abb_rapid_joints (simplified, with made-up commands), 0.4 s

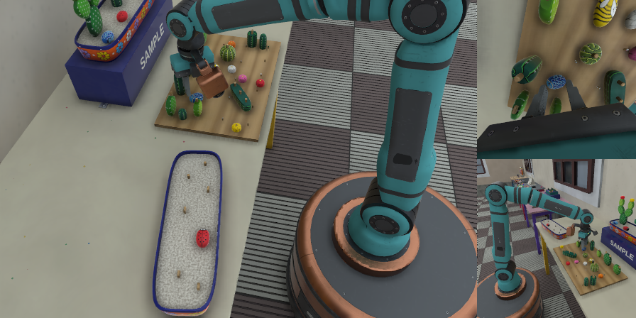R joints 18 6 109 1 66 -142, 654 -187 813, -1 1 -100, -83 -55 0, 36. Camera 376 655 1583, 11 -61 -78, -98 -18 0
MoveAbsJ [17.6,5.6,109.0,0.5,65.6,-141.5], v10, fine, tool0;
g_MoveTo 36.2;

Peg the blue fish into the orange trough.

MoveAbsJ [17.5,5.6,109.2,0.4,65.3,-141.3], v10, fine, tool0;
